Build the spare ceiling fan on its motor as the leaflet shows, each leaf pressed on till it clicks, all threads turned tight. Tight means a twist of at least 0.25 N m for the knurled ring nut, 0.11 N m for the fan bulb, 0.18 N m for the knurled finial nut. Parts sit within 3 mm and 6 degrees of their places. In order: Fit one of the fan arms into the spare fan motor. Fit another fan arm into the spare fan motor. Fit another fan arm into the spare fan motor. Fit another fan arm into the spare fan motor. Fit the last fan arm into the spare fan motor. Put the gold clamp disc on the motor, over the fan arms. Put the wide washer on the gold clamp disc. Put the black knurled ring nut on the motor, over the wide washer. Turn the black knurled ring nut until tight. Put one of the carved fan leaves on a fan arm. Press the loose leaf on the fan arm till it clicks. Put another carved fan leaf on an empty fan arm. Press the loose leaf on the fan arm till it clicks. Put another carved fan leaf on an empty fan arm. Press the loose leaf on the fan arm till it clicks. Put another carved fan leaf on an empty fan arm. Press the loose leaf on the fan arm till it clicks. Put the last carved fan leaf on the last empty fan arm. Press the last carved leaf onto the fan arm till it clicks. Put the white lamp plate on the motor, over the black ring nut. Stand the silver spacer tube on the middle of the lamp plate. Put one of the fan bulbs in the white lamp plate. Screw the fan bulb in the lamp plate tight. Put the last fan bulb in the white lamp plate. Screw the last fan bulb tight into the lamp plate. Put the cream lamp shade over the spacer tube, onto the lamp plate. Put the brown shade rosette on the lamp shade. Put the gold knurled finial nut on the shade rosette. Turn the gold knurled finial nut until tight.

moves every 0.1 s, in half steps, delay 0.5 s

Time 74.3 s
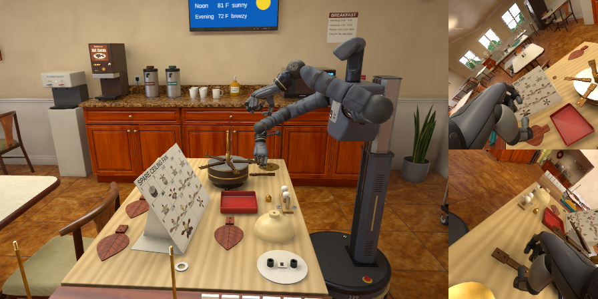C518 R553653641500600500495500400017t517525606i517569607m506544575r490540566l479539560e596599730 L531561548483599501598517493017t517475606i517431608m507456574r490460566l478461560e622546497

R500528500
R500544500500502500500
R498548499
R501542498e506512494
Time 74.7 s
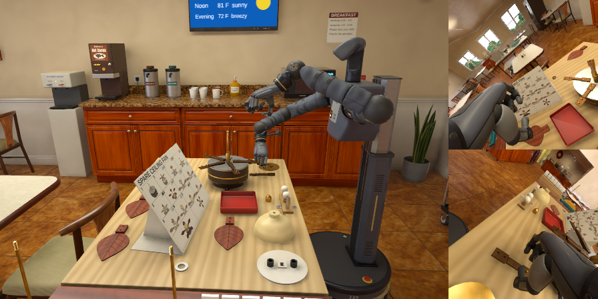C518 R553653641500600500494500400017t517525606i517569607m506544575r490540566l479539560e596599730 L531561547483599501598517492017t517475606i517431608m507456574r490460566l478461560e622546497

R500530500e502506496
R499516502
hold
L500498500
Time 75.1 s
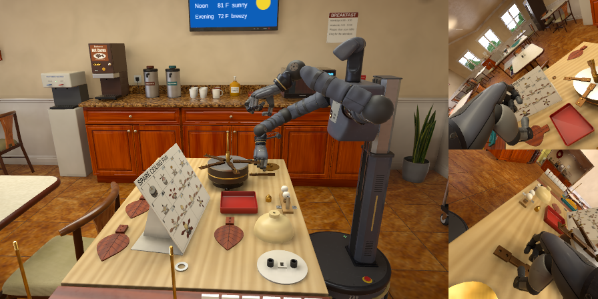C518 R552658642500600500494500400017t517525606i517569607m506544575r490540566l479539560e597602729 L531561547483599501598517492017t517475606i517431608m507456574r490460566l478461560e622546497

hold
Rt501504500i501496500
Rt501505500i501495500
Ri500495500
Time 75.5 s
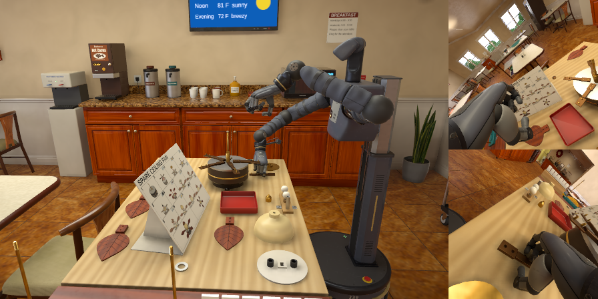C518 R552665642500600500494500400017t517525606i517569607m506544575r490540566l479539560e598604728 L531561548483599501598517492017t517475606i517431608m507456574r490460566l478461560e622546497

Ri500495500
Rt500501500i501495500
Rt500502500i501495500
Rt500503500i501495500
Ri500501500
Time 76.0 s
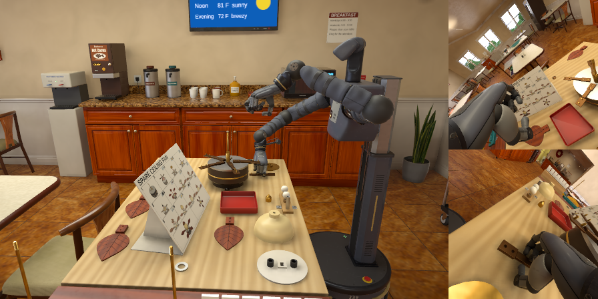C518 R552665641500600500494500400011t518529606i518565608m506544575r490540566l479539560e598604728 L531561548483599501598517492017t517475606i517431608m507456574r490460566l478461560e622546497

Rt500501499i500498499m500500499l500500499
Rt500504498i500495497m500500497r500500497l500500497
Rt500505497i501492496l501500497
Rm500500497r500500497
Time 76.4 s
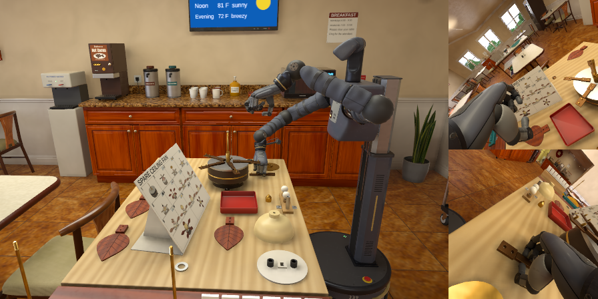C518 R552665641500600500494500400005t518531607i519559608m506544575r490540566l479539560e598604728 L531561547483599501598517492017t517475606i517431608m507456574r490460566l478461560e622546497

Rt501507497i502492496m500500497r500500497l501501497
Rm500500497
Rt500506497m500500497r500500497l500500498
R500496500500502500500m500500497r500500497l500500498
R500474500500506500500
R500448500499514502500m500500497r500501498l500501498
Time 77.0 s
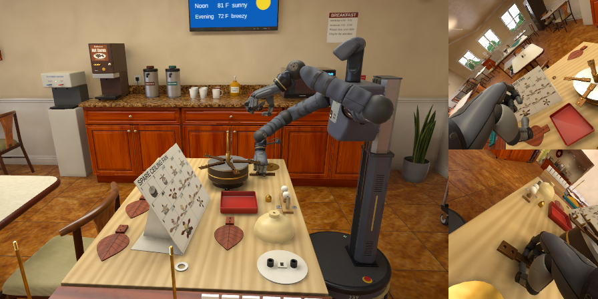C518 R552665641500600500494500400004t518532606i518559608m507544571r490540563l479539557e598604728 L531561548483599501598517492017t517475606i517431608m507456574r490460566l478461560e622546497

R498432499499532502500
R496428500500550500500
R493428501500558500500m500501498r499501499l500501499
R488428501500558500500
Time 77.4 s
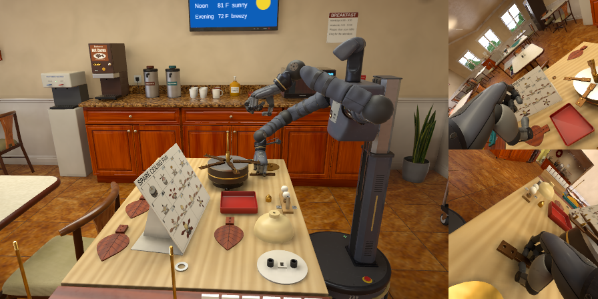C518 R552665641500600500493500400004t518533606i519559608m507544567r490540560l479540554e598604728 L531561548483599501598517492017t517475606i517431608m507456574r490460566l478461560e622546497

R483428498498558499500
R478432499499560497500r500501499
R469436499501560498500
R460440499500558500500
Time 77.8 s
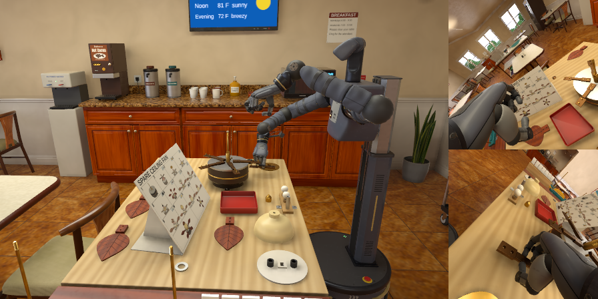C518 R552652641500600500471500404004t518533606i519559608m507544564r490541558l479541552e598600733 L531561548483599501598517492017t517475606i517431608m507456574r490460566l478461560e622546497

R451452499500558500500
R441466500500558500500
R434480501502558501500e464488449
R431492502503558499500e465488443
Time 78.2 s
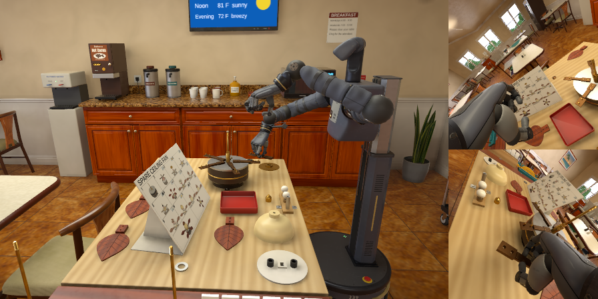C518 R548637642500600499433500426004t518533606i519559608m507545563r490542557l478542551e597597733 L531561548483599501598517492017t517475606i517431608m507456574r490460566l478461560e622546497

R429500501500560500500e469494438
R429506501500560500500
R432516500502558501500
R436526500502554501500
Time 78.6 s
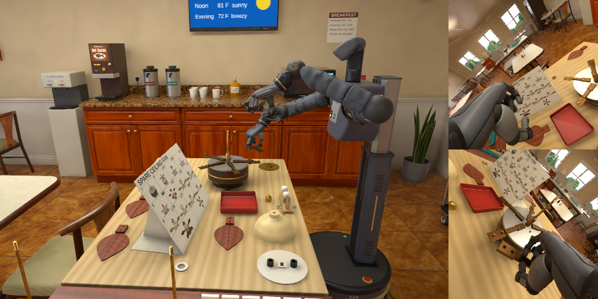C518 R538626642500600499408499462004t518533606i519559608m507545563r490542556l478542551e590596725 L531561548483599501598517492017t517475606i517431608m507456574r490460566l478461560e622546497

R457534500502542501500
R479536500502528501500
R495526502500514500500
hold
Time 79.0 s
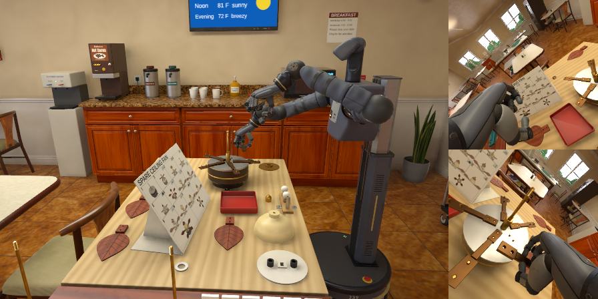C518 R522626642500600499400500506004t518533606i519559608m507545563r490542556l478542551e584594712 L531561548483599501598517492017t517475606i517431608m507456574r490460566l478461560e622546497

R500500500
hold
R500502500
R499506502502502501500
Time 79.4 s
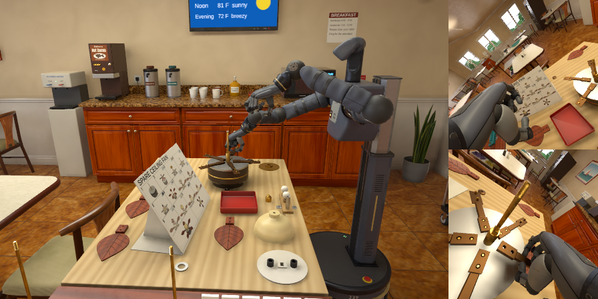C518 R513632642500600500407500537004t518533606i519559608m507545563r490542556l478542551e581595700 L531561547483599501598517492017t517475606i517431608m507456574r490460566l478461560e622546497

R498510504500506500500
R499508502500506500500
hold
hold
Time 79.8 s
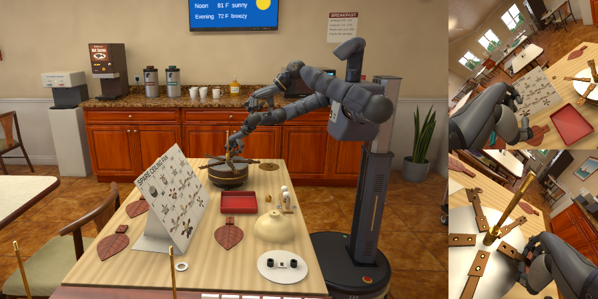C518 R512633642500600500408500539004t518533606i519559608m507545563r490542556l478542551e581596699 L531561548483599501598517492017t517475606i517431608m507456574r490460566l478461560e622546497

hold
hold
hold
R500502500
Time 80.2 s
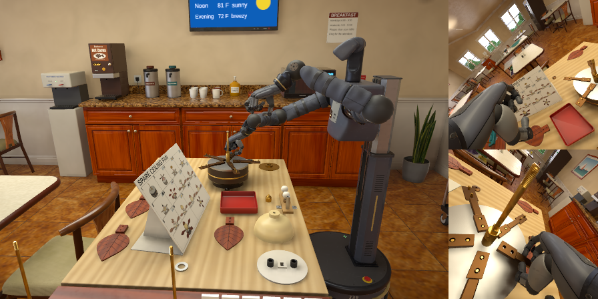C518 R512635642500600500409500541004t518533606i519559608m507545563r490542556l478542551e581596698 L531561548483599501598517492017t517475606i517431608m507456574r490460566l478461560e622546497

R500506500
R500508500
R500508500
R502506501
R502504501
hold
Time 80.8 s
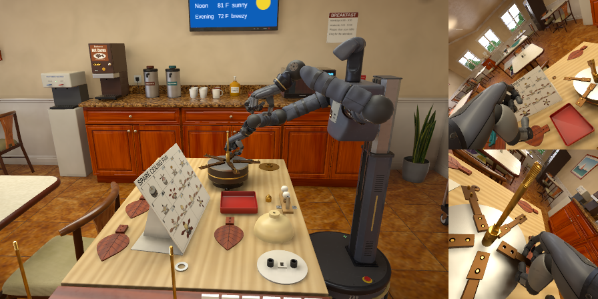C518 R512636642500600500409500541004t518533606i519559608m507545563r490542556l478542551e581597698 L531561547483599501598517492017t517475606i517431608m507456574r490460566l478461560e622546497

R500500500t501505498r500501499
hold
hold
R500498500t500503499i500496498 L507516524503504499500t499508501i499491500
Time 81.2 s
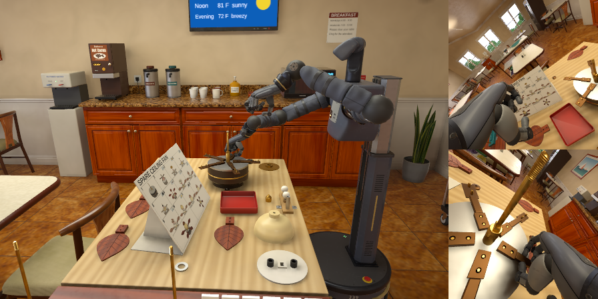C518 R512637642500600500409500541004t518533606i519559608m507545563r490542556l478542551e582597698 L531561547483599501598517492017t517475606i517431608m507456574r490460566l478461560e622546497

Rt499500500i500500501 L514536550504508497500t499510502i499490501
R500496500t500498500i500502500 L520554572506512497500i499492501
R501492503t500497501i500503500 L524564587507516495500i499497501e489496503
R502474508t500496500i500504499 L525568593509518496500e483494507
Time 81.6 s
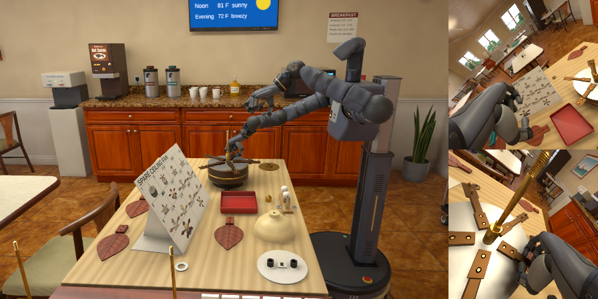C518 R512637642500600500409500541004t518533606i519559608m507545563r490543556l478542551e582598698 L531561547483599501598517492017t517475606i517431608m507456574r490460566l478461560e622546497

R507452517500498500500t499493500i499508499m500499503r500498502l500499501 L525566593509518496500e474494511
R516436542501494503500t500495499m500499506r500497504l500500503e499474554 L527568594508518493500e465492515
R527428569501492503500t500498500i499504500m500500506r500498506l500499503 L525568593508518493500e458492519
R533428583501490503500i499501500m500500506l501498506 L524568595508518493500e451492524
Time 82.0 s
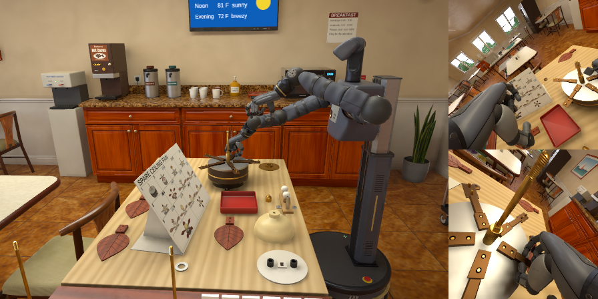C518 R512637642500600500409499541007t518531607i519561609m507545563r490543556l478542551e582597698 L534570559485599506598516486031t516485608i516421609m507456574r490460566l478461560e621547497

R532428585503490504500m500500505r500500502 L526568596510518494500e446494530
R532430585503490504500r500500502l500500503 L525568593510518494500e440496536
R532432585501490503500m500500502r500500502l500500502 L524568590508516493500
R534432586501492503500r500500502 L525568593508516493500
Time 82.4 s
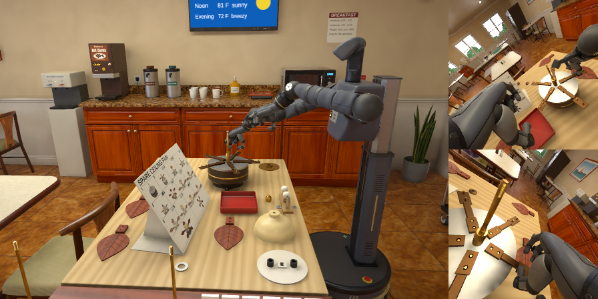C518 R514626649498600501408498539017t517525606i518569608m507544567r490540559l478541553e581594704 L540585580491599513596512473032t516485608i516421609m507456574r490460566l478461560e615545500

R533434588503492504500r500500502 L526568596508518493500
R533434588503490504500r500500502 L524568595506518492500
R534434586501490503500 L524568592506516492500e429532569
R534434586501490503500 L524568592508516493500e436540570
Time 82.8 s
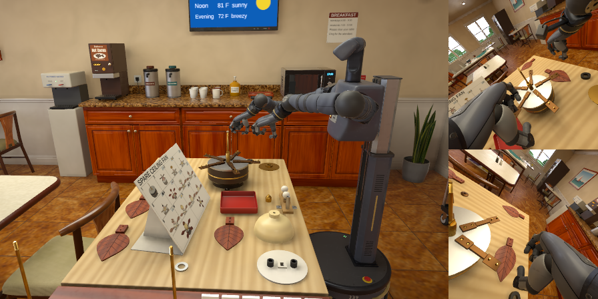C518 R521611667494600502405494532017t518525607i517569608m507544573r490540563l478539558e586589723 L546600600498598520592510461032t516485608i516421609m507456574r490460566l478461560e603543506

R534434586501490503500 L524568592508516493500e442548571
R534434586500492504500 L523568594506516492500
R534434586502492505500 L523568594506516492500
R534434586503490504500 L523568594506516492500
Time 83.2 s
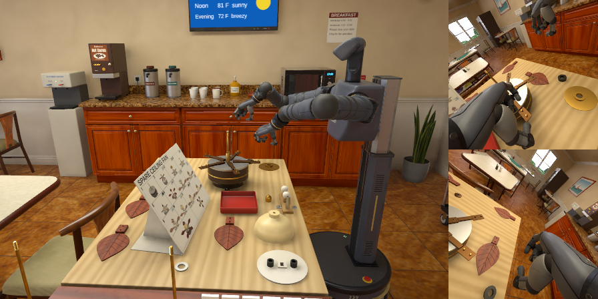C518 R528596686491600502404491525016t518525607i517569608m507544574r490540565l478539559e595583739 L552615621507597525586506450032t516485608i516421609m507456574r490460566l478461560e587547518

R534434586501490503500e570464544 L522568591504516493500e469558588
R534434586500490504500 L521568593504516493500e474550591
R532436585500492504500 L522566591505514491500e482550588
R527448569501492503500 L518554573504510493500e490538574
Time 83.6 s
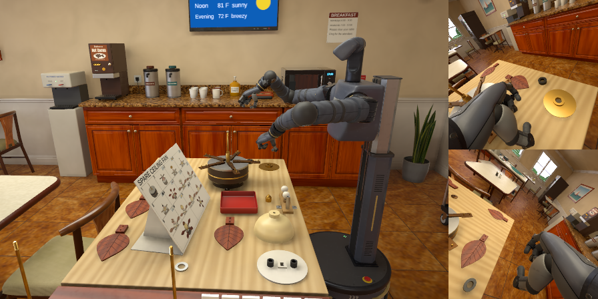C518 R536582704488599502403487518016t518525607i517569608m507544574r490540566l478539560e608576753 L557630642517595528580504440032t516485608i516421609m507456574r490460566l478461560e574557535

R518462548501494503500 L509540550504508497500
R508480523 L502520526503504499500
hold
hold
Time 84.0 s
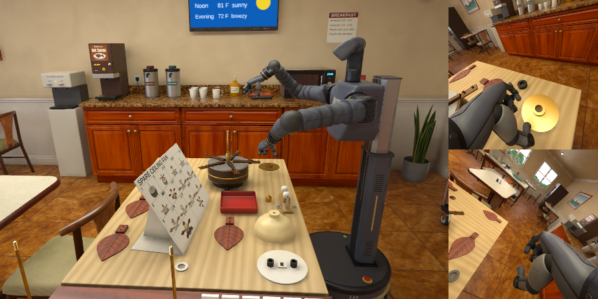C518 R543567723484599502402484511016t518525607i517569608m507544574r490540566l478539560e623569763 L563644662526592528572501430032t516485608i515421609m507456574r490460566l478461560e566569554

hold
R500500500
L500500500
L500508500
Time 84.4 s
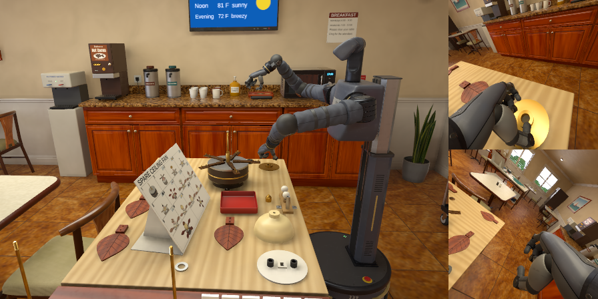C518 R546561732483598501402483507016t518525607i517569608m507544574r490540566l478539560e631566766 L566652672531591529568500427032t516485608i515421609m507456574r490460566l478461560e565575567

L500522500
L499536497
L499546497
L500546500
L502538501
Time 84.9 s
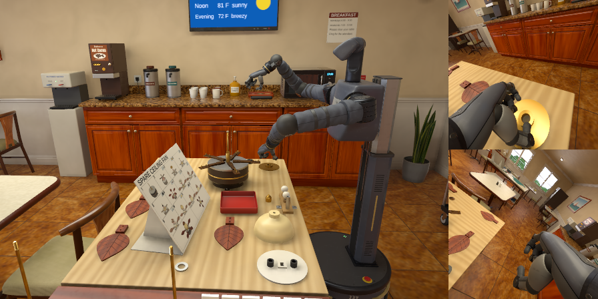C518 R546561732483598502402483508016t518525607i517569608m507544574r490540566l478539560e631566766 L565652672531591529569500427032t516485608i515421609m507456574r490460566l478461560e565576566

L500524500
L500510500500500500500
hold
hold
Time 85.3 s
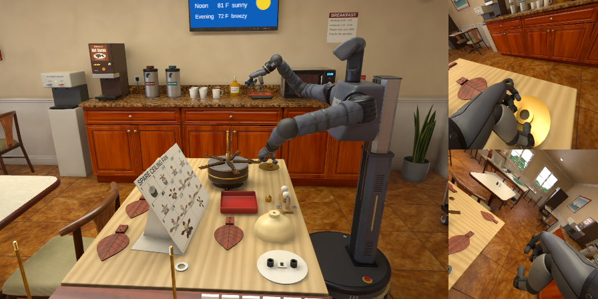C518 R546561732483598502402483508016t518525607i517569608m507544574r490540566l478539560e631566766 L565659672531591529569500427032t516485608i516421609m507456574r490460566l478461560e566581567

hold
Lt499501501
L499502497
Li500499501
